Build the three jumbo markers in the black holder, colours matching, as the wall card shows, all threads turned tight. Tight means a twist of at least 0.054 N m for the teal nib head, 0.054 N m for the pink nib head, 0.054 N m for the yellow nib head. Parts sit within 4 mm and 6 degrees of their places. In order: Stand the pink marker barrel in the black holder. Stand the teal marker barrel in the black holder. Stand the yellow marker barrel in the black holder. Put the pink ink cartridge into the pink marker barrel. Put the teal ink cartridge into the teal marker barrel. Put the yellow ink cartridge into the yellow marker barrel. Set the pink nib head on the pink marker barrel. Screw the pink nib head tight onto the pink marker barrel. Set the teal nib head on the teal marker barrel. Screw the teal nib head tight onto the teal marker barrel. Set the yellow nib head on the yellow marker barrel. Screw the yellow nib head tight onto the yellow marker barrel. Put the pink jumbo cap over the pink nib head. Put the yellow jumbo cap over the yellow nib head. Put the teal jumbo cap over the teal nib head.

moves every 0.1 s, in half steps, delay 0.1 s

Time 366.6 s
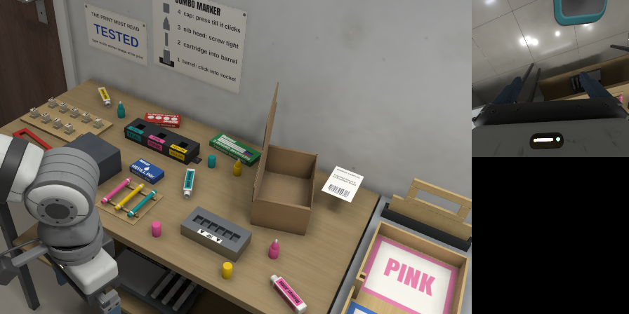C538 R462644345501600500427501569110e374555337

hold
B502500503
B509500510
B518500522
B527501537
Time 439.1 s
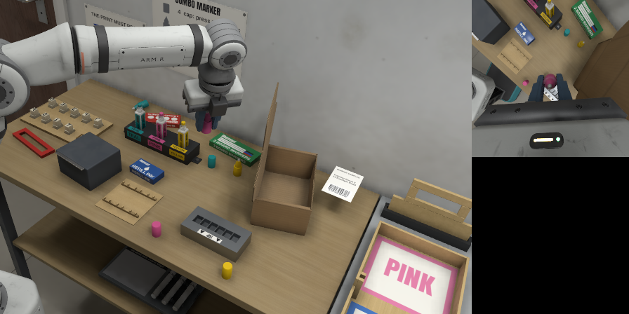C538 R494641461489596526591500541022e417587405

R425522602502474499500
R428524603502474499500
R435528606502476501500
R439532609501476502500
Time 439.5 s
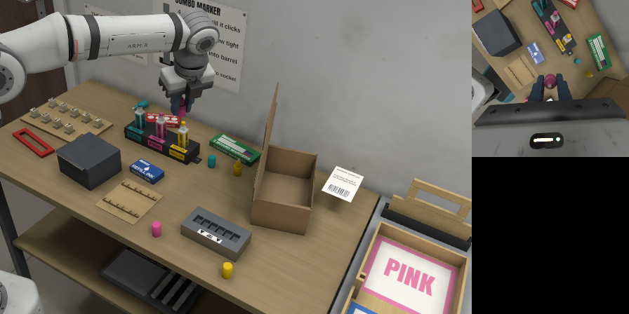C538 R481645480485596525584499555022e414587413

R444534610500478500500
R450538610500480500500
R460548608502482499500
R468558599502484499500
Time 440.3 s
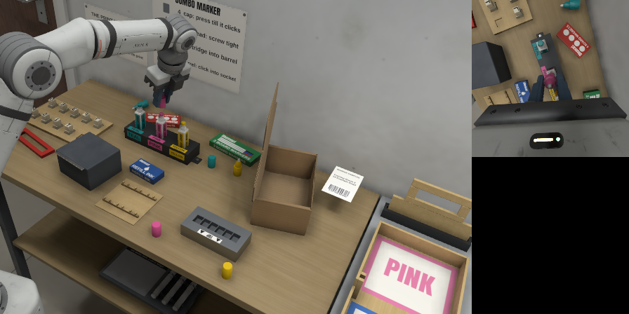C538 R468667515479596520569500572022e419598434

R500518500
hold
hold
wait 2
R499502498
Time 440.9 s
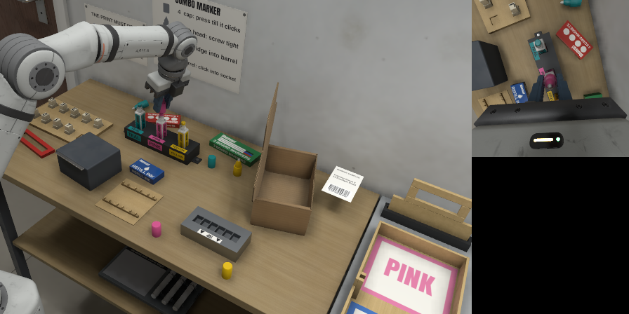C538 R468669515479596520569500572022e419599434

R499508498
R500516500
R500520500
R500522500
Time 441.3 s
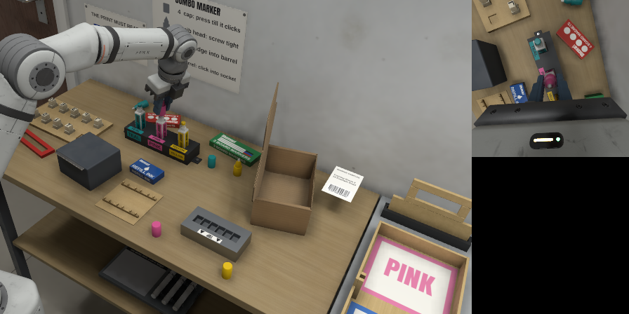C538 R468672515479596520569500572022e420599435

R500522500
R500522500
R500518500
R500512500
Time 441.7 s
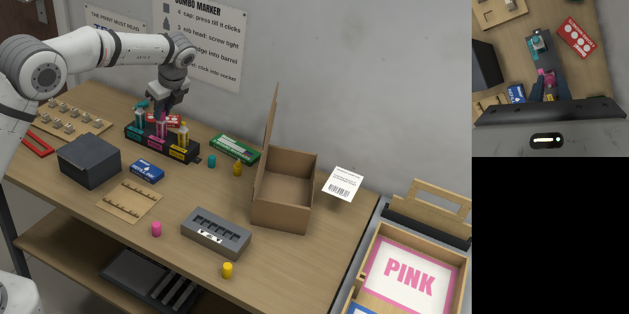C538 R468675515479596521569499572022e420599435

R500512500500500500500
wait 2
R500510500
R500508500498500501518
hold
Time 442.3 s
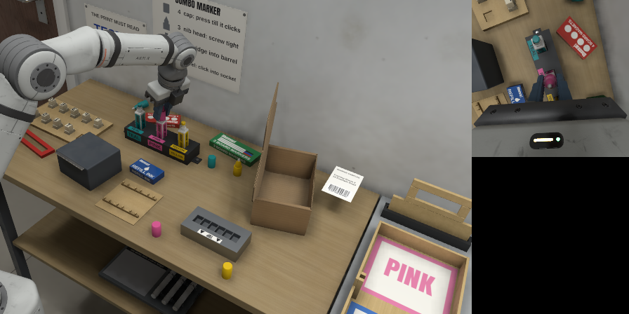C538 R468675515479596521569499572022e420599435

R501506502
hold
R500498500501498498500
R500494500503486495500
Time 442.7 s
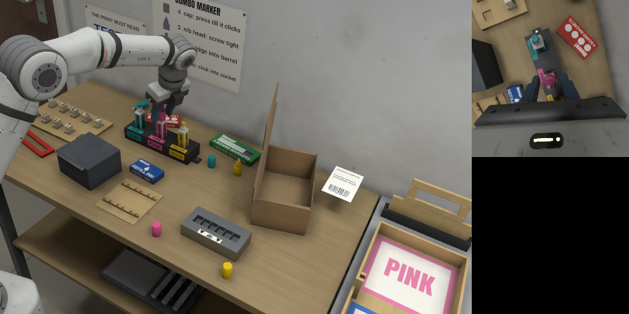C538 R468676515479596520569500572040e420600435

R499488498506470492500
R502480499508454490500
R502472499511440485500
R500462500513420480500
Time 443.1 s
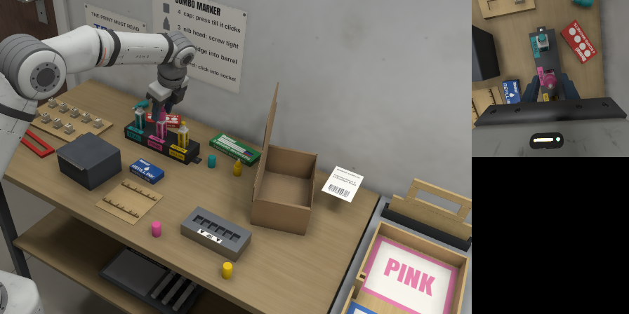C538 R469673515480596520549492587040e419599435

R499454498515404478500
R500450500517396477500
R500454500515394478500
R500468500515394478500
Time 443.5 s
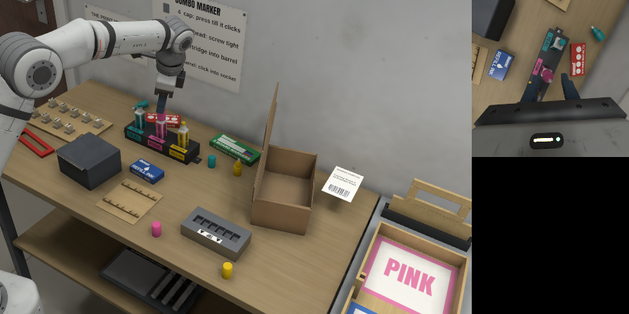C538 R468663515484597517473479594040e418598434

R500486500513394478500
R500498500511394480500
R500500500512392482500
R502500499512390482500
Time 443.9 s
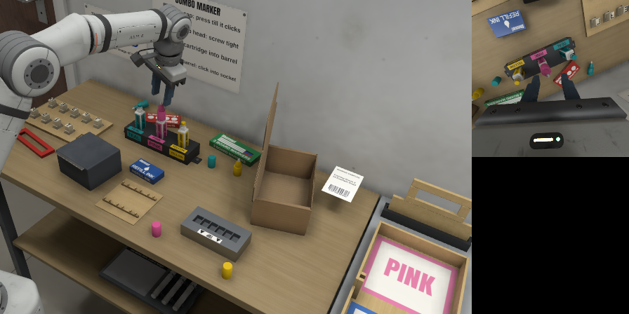C538 R468661515486598514419481556040e417598435

R502498499512390482500
R500498500510390483500
R499500498508390483500
R499500498506388484500
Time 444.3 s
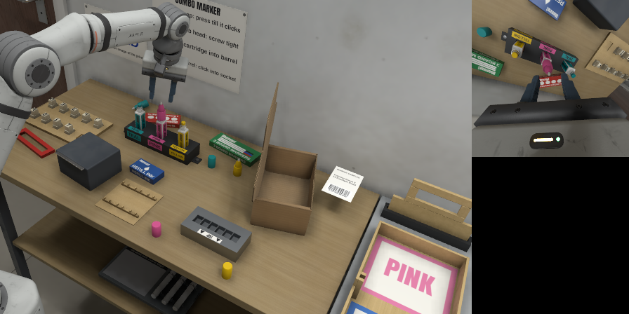C538 R469661515489599511404493471040e417598436

R499498498507388486500
R500498500505388486500
R500502500505388488500
R500520500503388489500
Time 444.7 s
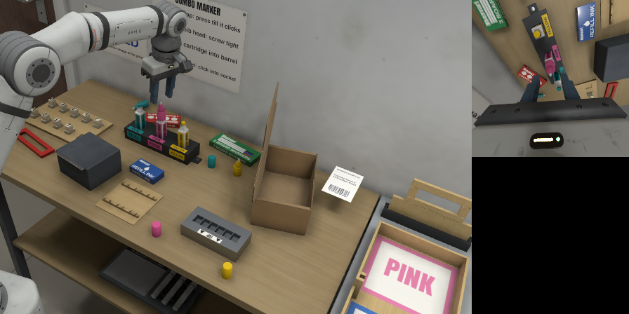C538 R469661515492599507453502412040e416599437

R501538498501390489500
R499548498499390490500
R499546498500392492500
R500540500500406494500
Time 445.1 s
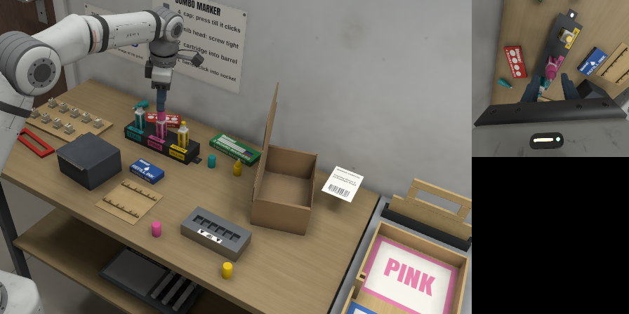C538 R469670514496600502529503404040e416600439

R500532500498424494500
R500524500499442496500
R501518498499458498476
R501508498499476498500
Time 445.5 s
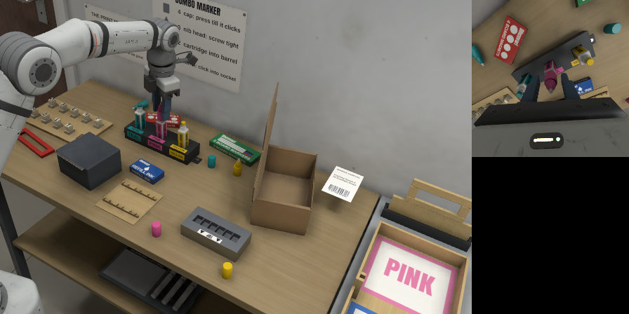C538 R469675514499600499568500426040e416601440

R500502500
hold
hold
hold
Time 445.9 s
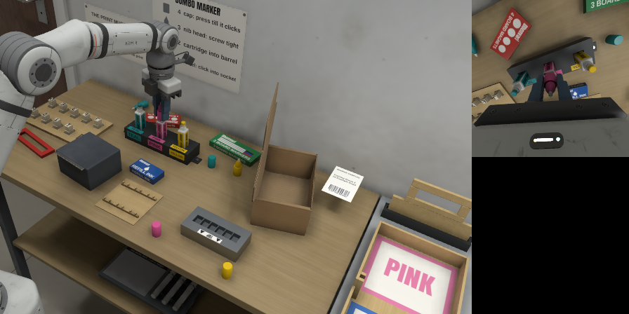C538 R469676514500600499571500429022e416601440

R500500500500506500493
R500500500500532500504
R500500500500564500500
R500500500500592500500
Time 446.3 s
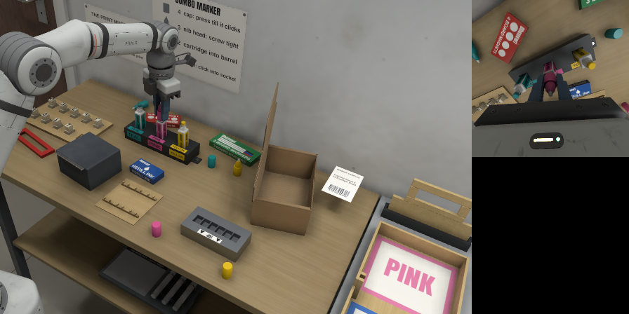C538 R469676514499600499553500415022e416601440

R500500500500608500500
R500500500500616500500
R500500500502618499500
R501500502502618499500
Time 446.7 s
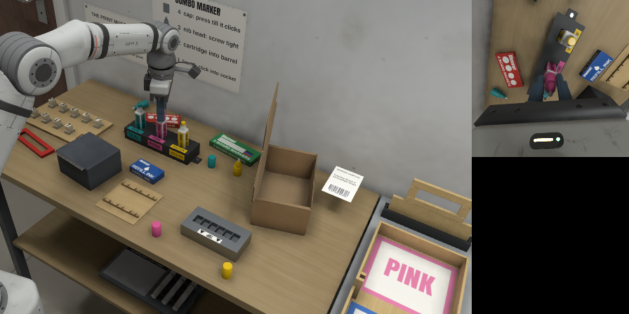C538 R469676514499600501477500403022e416600440

R501500502500618500500
R501500502500618500500
R501500502500618500500
R501500502502618499500
